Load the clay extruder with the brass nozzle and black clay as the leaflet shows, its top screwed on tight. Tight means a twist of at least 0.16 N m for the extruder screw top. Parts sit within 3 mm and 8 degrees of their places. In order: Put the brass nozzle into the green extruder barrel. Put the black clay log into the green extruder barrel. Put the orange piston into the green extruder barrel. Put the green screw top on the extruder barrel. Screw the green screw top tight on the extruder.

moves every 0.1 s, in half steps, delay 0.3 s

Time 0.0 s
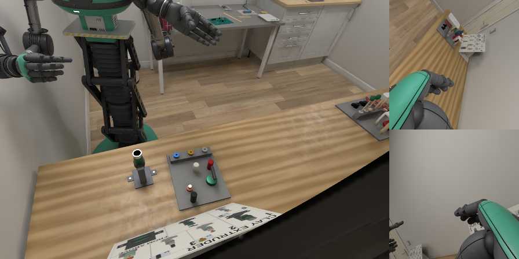C546 R408581389595506530529457414096t515488623i521606624m504606625r487607622l472604602e333612473 L511559409558513419429460443096t515512623i521394624m504394625r487393622l472396602e468611482

hold
R500504500 L500504500
R500518500e506518501 L500518500e498518501
R500538500e507536503 L500536500e498536501
R500554500e507550503 L500552500e499550503
R500550500e506550501 L500552500e499550503
R500544500e503548501 L500546500e500546500
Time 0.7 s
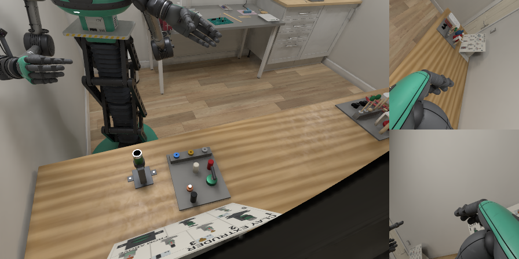C546 R408586389595506530529457414096t515488623i521606624m504606625r487607622l472604602e334615474 L511563409558513419429460443096t515512623i521394624m504394625r487393622l472396602e468614483

R500534500e501546497 L500536500e503544491
R500518500e499538496 L500518500e507534481
hold
hold
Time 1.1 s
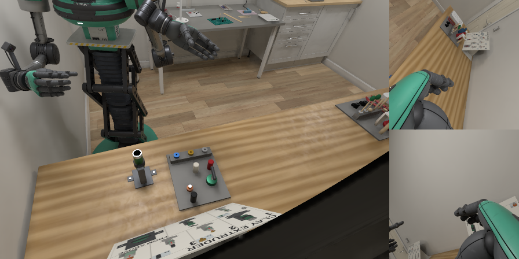C546 R408595389595506530529457414096t515488623i521606624m504606625r487607622l472604602e335623474 L511573409558513419429460443096t515512623i521394624m504394625r487393622l472396602e467622484

hold
hold
hold
Lm500501500
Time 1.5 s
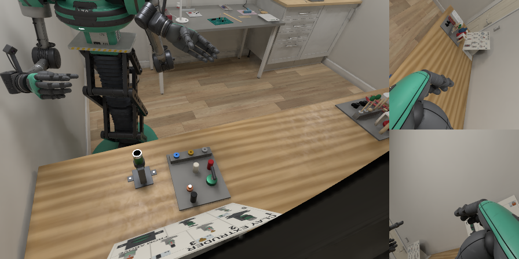C546 R408596389595506530529457414096t515488623i521606624m504606625r487607622l472604602e335628473 L511574408558513419429460443096t515512623i521394624m504394625r487393622l472396602e468626481

Li498500500m500515500r500508501l500501501
Li496500500m500547485r500538496l502520507
Li495500500m501555465r502563471l505552498
Lm502540454r502552451l507562471
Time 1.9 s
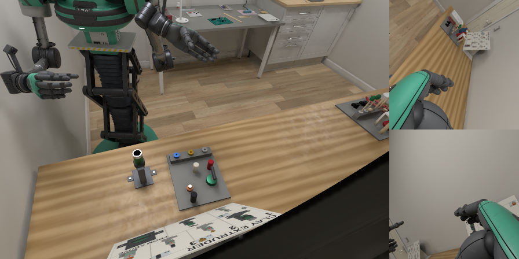C546 R408596389595506530529457414096t515488623i521606624m504606625r487607622l472604602e335627473 L511574409558513419429460443096t515512623i521394624m504395625r487393622l472396602e468626481

Li498500500m502516465r502525452l505540452
Lr501504474l502512464
Ll500499483
Lr500500498
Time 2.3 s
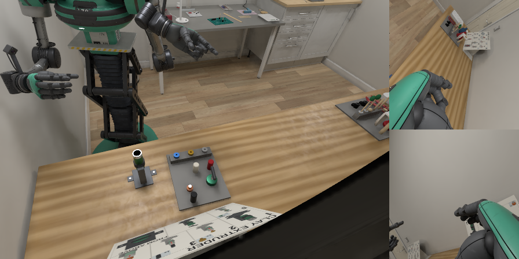C546 R408596389595506530529457414096t515488623i521606624m504606625r487607622l472604602e335627473 L511574409558513419429460443072t515512623i516396624m505454584r489459583l478458588e468626481

L500502500t500495501i500505501r500500498l500500497
L500508500t500489501i500511501
L499526496504506499500t500488501i500512501
L499550491511512498500t500487500i500512500
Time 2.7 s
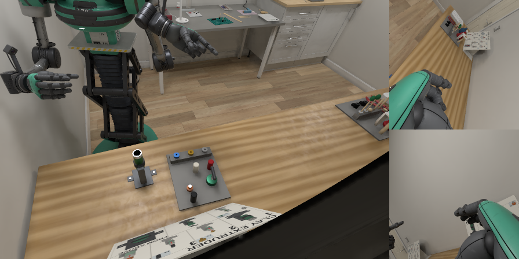C546 R408596389595506530529457414096t515488623i521606624m504606625r487607622l472604602e335627473 L511574409558513419429460443072t515512623i515395624m506456575r490460567l478461561e468626481

L499574488518520495500t500488500i500513500e501506579
L500594486524528493500t500487500i500513500e509500595
L502606484529534493500t500487500i500513500e515490601
L502612482532536493500t500496500i500504500e520484590
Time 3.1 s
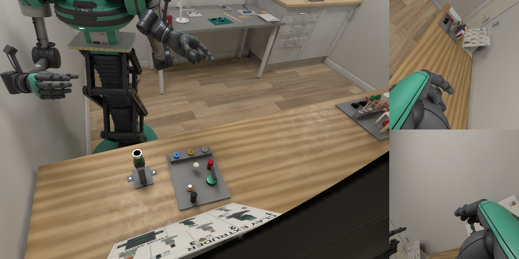C546 R408596389595506530529457414096t515488623i521606624m504606625r487607622l472604602e335627473 L511584407551518416423465446045t515495624i515413625m506456575r490460566l478461560e467628491

L502612482533538492500t501484498i501516498m500500497r500500498l501499498e526476577
L501612480533538492500t500499500i500502500m500501500r500500501l501500500e533474562
L501610480533538492500t499498500r500500501e537472547
L500610478533538492500t499503501m500500501e541472532
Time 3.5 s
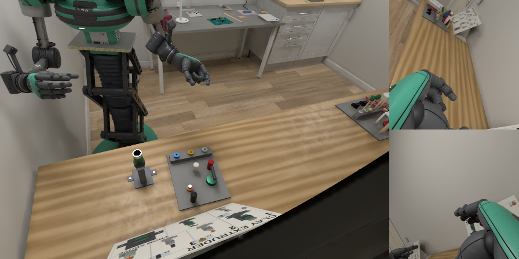C546 R408596389595506530529457414096t515488623i521606624m504606625r487607622l472604602e335627473 L510607402531535411410480461026t515482624i516426625m506456574r490460565l478461559e472625510

L501610477533540492500e547472519
L501610477534540494500e549474505
L501610477533538492500e550476492
L500608478533536492500e550476481
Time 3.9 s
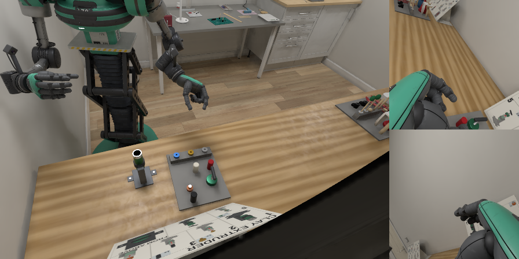C546 R408596389595506530529457414096t515488623i521606624m504606625r487607622l472604602e335627473 L510628398512552415402492481024t515481624i516426625m506457574r490460566l479461560e477620517

L500600478529532493500e541482475
L500586483523526494500e530490473
L499564488515518497500e517496479
L500534493508508497500e507498486
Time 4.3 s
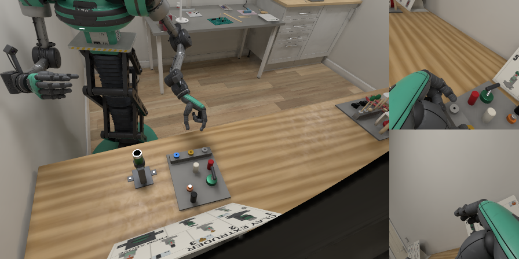C546 R408596389595506530529457414096t515488623i521606624m504606625r487607622l472604602e335627473 L509652394495570429400499506024t515481625i515426625m506456574r490460566l479461560e487615516

L501514497
hold
hold
L499498498
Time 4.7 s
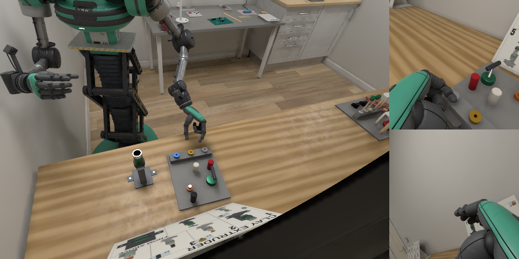C546 R408596389595506530529457414096t515488623i521606624m504606625r487607622l472604602e335627473 L509663392490576436401500516024t515481625i515426625m506456574r490460566l479461560e491614511

hold
Lt500497500
L499498496t501492499i500505500m500500499r500500499l500500499
L497500485500502500500t500498500i499501500m500500501r500499500l500499500
L494504473t500497500i500503500m499500500
L494512466t500503500i499500500m500500501
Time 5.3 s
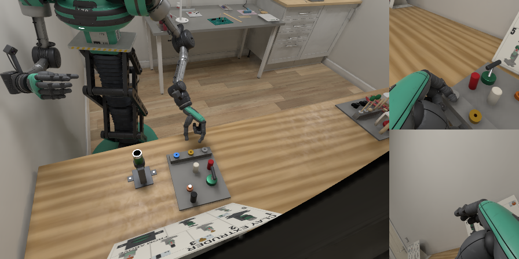C546 R408596389595506530529457414096t515488623i521606624m504606625r487607622l472604602e335627473 L509664392490576436401500516024t515480625i515426625m506456574r490460566l479461560e491614511

L494520463t500502500
L495526467r500501500l500501500
L495532479
L496528491
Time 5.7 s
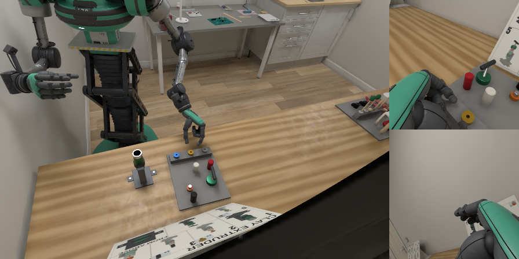C546 R408596389595506530529457414096t515488623i521606624m504606625r487607622l472604602e335627473 L508665387489576436401500517019t515476624i515429625m506456574r490459566l479460560e490616506

L498518497501500502500
L499508498
Le506498498
hold
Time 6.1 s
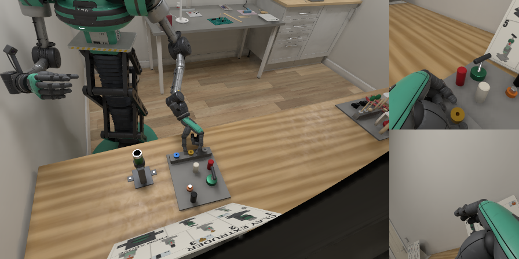C546 R408596389595506530529457414096t515488623i521606624m504606625r487607622l472604602e335627473 L507671382489577437401500517020t515478624i515428625m506457574r490460566l478461560e487619500

hold
Lt500495500i501505500
hold
Lt500495500i500505500
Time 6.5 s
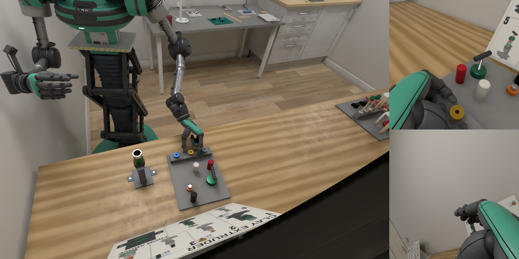C546 R408597389595506530529457414096t515488623i521606624m504606625r487607622l472604602e335627473 L507672382489577437401499517020t515478624i515428625m506457574r490460566l478461560e487619500

Lt500496500i500505500
Lt500496500i500505500
Lt500496500i500505500
Lt500497499i500503499
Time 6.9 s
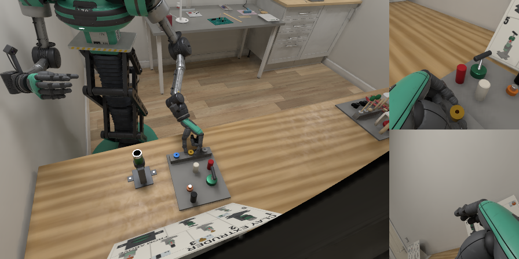C546 R408596389595506530529457414096t515488623i521606624m504606625r487607622l472604602e335627473 L507672382489577437401499517014t515473624i515433625m506457574r490460566l478461560e487619500

Lt500492497i501508497m500500498r500499498l500499498
Lt501487496i502513496m500500497r500500497l501500497
Lt501486496i502513496m500500497r500500497l501499497
Li502513496m500500497r500500497l501499497
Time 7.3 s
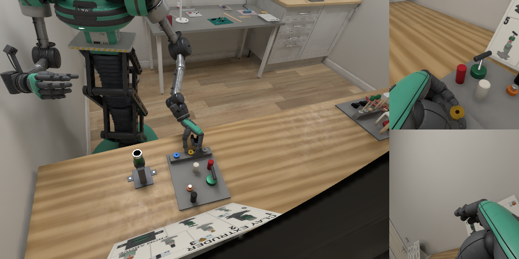C546 R408596389595506530529457414096t515488623i521606624m504606625r487607622l472604602e335627473 L507672382489577437401499517010t515471624i515436625m506456574r490460566l478461559e487619500

L500498500m500500497r500500497
L500496500m500500497r500500497l500500498
L500494500m500500497r500500497l500500498
L500488500
L500480500m500500497r500499497l500499498
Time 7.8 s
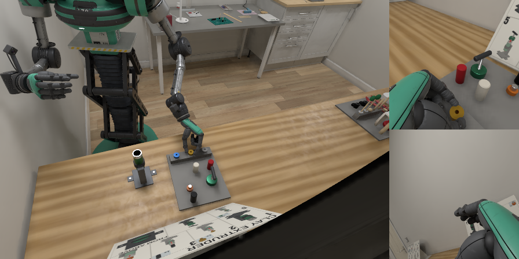C546 R408596389595506530529457414096t515488623i521606624m504606625r487607622l472604602e335627473 L507672382489577437401499517009t515471624i515437625m507456570r490460561l479460555e487619500

L500472500
L501470502m500500497l500499498
L500474500t502487496m500500497r499499499
L500484500t501491498i501508498m500499498l500499499
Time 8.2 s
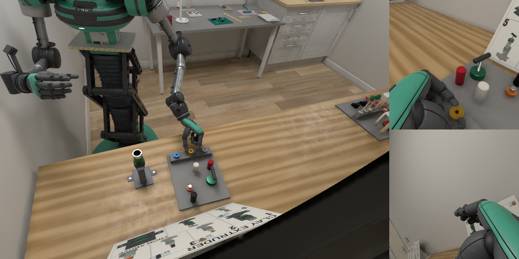C546 R408596389595506530529457414096t515488623i521606624m504606625r487607622l472604602e335627473 L507670382489577437401499517009t515471624i515437625m507456567r490460558l479460553e488618501

L500492500t501495499i501505499r500498499
Lm500500501r500499500l500500501
Lr500499501
Lr500500501l501501501
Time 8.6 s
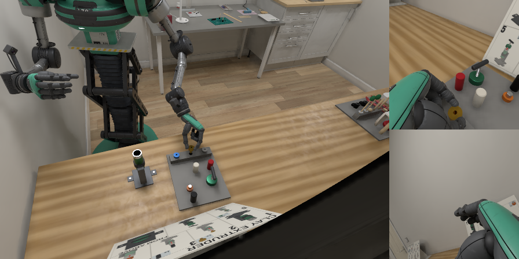C546 R408596389595506530529457414096t515488623i521606624m504606625r487607622l472604602e335627473 L507665382489577437401499517009t515470624i515437625m507455563r490458556l478458551e489617501

hold
L500496500
L499492498
L491478497
L476462492502500499500e507496493
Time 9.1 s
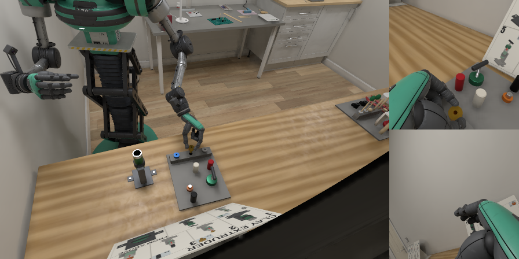C546 R408596389595506530529457414096t515488623i521606624m504606625r487607622l472604602e335627473 L507664382489577437401499517009t515470624i516436625m507456564r490458557l479459552e489617501

L455448484503500498500
L437440478503500498500
L423438472504500499500t501494498i501506498m500500501
L417440470506500498500t501492498i501508498e478514450
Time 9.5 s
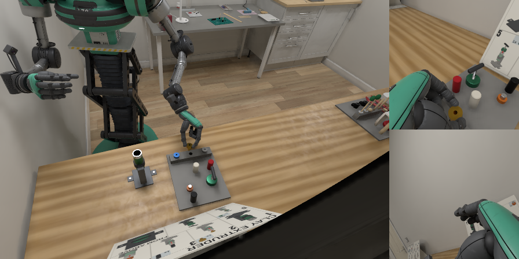C546 R408596389595506530529457414096t515488623i521606624m504606625r487607622l472604602e335627473 L504659381489577437401500517009t515470624i516436625m507456564r490458557l479459552e490617501

L415444468506500498500t501491498i501509498m500499499e475514442
L414446469505500497500t501489497i501511497r500499499l500499499e468514439
L412452470506500498500t501488497i501512496e460512438
L412452470t501487497i502513496e456508435
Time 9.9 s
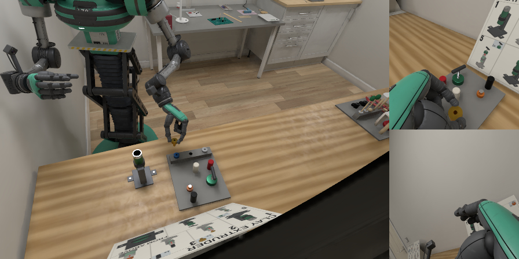C546 R408596389595506530529457414096t515488623i521606624m504606625r487607622l472604602e335627473 L488647376491580440401501516009t515470624i516437625m507456565r490458557l479459552e486620493

L418460471504502499500
L427470475503502498500t501487496
L447482483
L472492490
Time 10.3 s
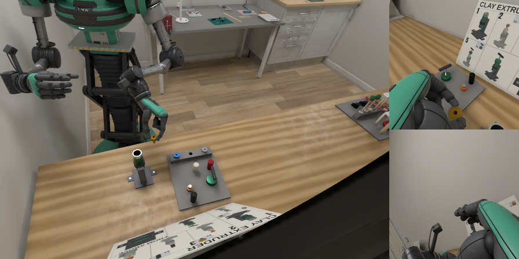C546 R408596389595506530529457414096t515488623i521606624m504606625r487607622l472604602e335627473 L470637370492582443401501516009t515470624i515437625m507455563r490457556l478458551e479622480

L488500496t501491498i501509498m500500499r499500499
Lt501495499i501505499
Lm500500501r500500501
Ll500501501
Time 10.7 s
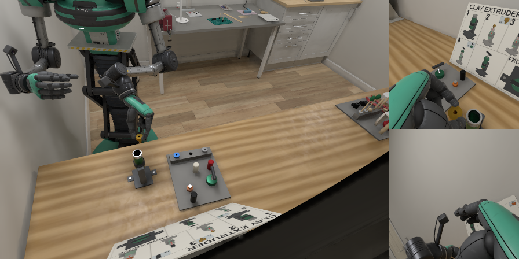C546 R408596389595506530529457414096t515488623i521606624m504606625r487607622l472604602e335627473 L460634366492582444401502517009t515470624i515437625m507455563r490457556l478458551e471623472

Li500506498m500501502r500501501
L502500499
L501500497
L500498490
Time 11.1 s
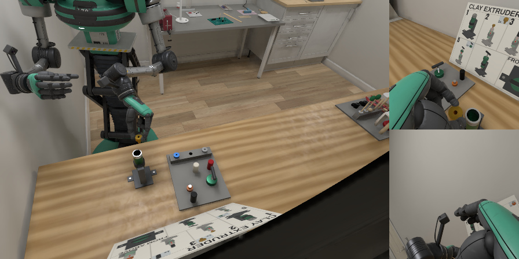C546 R408596389595506530529457414096t515488623i521606624m504606625r487607622l472604602e335627473 L460634366492582444401502517009t516470624i516436626m507455564r490457557l478459552e471623472

L498498479
L496502473503500501500
L497504471
L496510473
